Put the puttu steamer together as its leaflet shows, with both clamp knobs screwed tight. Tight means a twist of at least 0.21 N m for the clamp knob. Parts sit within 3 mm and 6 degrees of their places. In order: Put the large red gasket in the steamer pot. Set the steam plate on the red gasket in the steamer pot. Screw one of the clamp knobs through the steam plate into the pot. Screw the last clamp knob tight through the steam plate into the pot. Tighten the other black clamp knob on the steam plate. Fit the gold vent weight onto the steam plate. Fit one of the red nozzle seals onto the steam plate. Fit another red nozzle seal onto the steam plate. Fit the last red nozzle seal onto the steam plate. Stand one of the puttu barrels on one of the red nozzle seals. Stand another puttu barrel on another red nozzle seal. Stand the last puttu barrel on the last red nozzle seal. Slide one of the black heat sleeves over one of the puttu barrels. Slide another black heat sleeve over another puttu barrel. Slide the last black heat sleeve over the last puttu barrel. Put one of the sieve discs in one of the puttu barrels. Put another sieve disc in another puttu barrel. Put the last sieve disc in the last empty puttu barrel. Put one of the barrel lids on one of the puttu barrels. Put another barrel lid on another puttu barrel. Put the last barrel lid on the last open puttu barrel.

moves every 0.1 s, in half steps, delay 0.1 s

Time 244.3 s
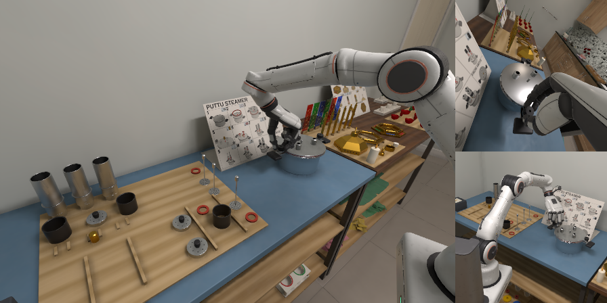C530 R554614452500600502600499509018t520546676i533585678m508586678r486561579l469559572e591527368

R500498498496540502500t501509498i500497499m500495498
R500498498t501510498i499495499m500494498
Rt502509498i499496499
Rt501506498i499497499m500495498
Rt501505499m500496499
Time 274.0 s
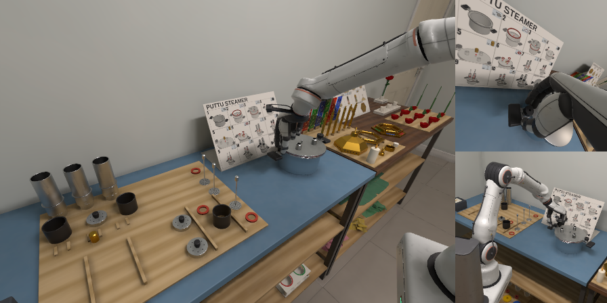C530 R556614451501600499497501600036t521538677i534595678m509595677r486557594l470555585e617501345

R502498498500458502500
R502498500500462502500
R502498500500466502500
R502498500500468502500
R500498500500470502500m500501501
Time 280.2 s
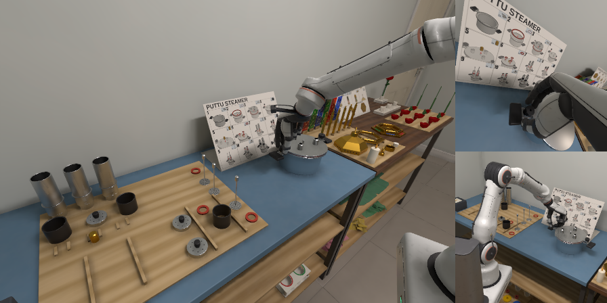C530 R557614450501600499490501599037t520537677i534595678m509595677r486557594l469556584e618501345

R504498500500462502500
R502498500500464502500
R502498500500466502500
R502498500500470502500m501501501
R502498500500476502500t500505500i500494500m500496501
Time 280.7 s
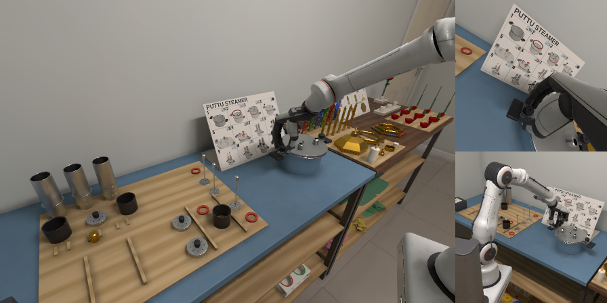C530 R557614451501600499455501589036t521538677i534595678m509595677r486557594l469556584e622500345

R502496500
Rt500505500i500494500m500494500
R502498498500500502500t500504500i500494500m500494500
Rt500504500i500494500m500494500
Rt500504500i500499500m500499500
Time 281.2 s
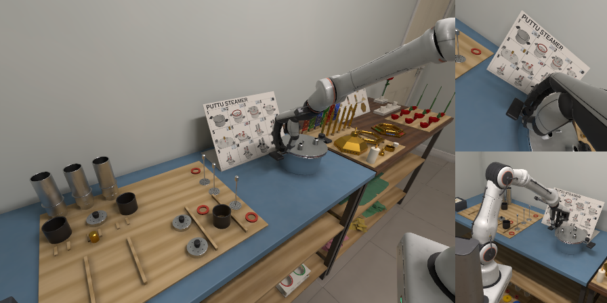C530 R557614451500600500448500586023t522544677i534588679m509588679r486557594l469556584e623500346

Rt500500499i500497499m500498499
Rt501512496i499491497m500492496r500501498l501500499
Rt502525492i497484495m499485494r500500496l501500496
Rt504536486i496479492m499481491r500500496
R502498498500504500500i496480493m499482492r500500496l501501496
R502498498500514500500r500500496l501501496
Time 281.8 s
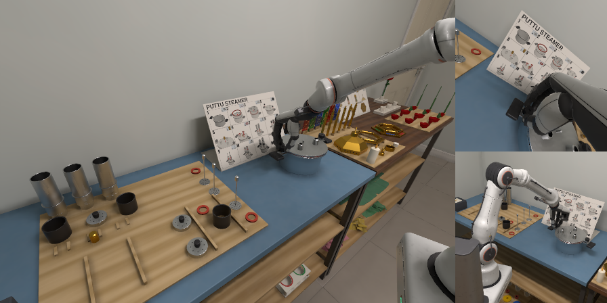C530 R558614451500600499449500586017t522547676i534586678m509586678r486557590l470556581e623500346

R500498496500522500500r500500496
R500498496500526500500r500501496l500501497
R502498498500528498500r500501496l500501497
R502498498500530498500
R502498498500536498500r499501496l500501497
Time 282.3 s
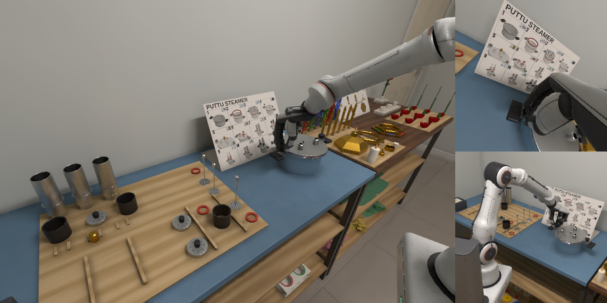C530 R557614451500600499469500595016t518548676i534584678m509586678r487558584l470558575e621500344

R504498498498544498500
R504498498500550500500t511534487i496484494r499502498l500501498
R502498500500550500500
R502498500500540498500t517534487m498481491r500502499
R502498498500520498500
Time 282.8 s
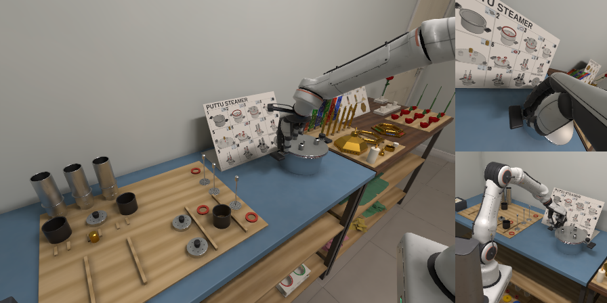C530 R557614451499600500510500599013t511549675i534580677m509587678r486559580l469559573e617501345

R504498498t520534487m498480491r500502499
hold
Rt522534487
Rt513519494i498493497m500488495
Rt501502500i500499500m500499500r500499500
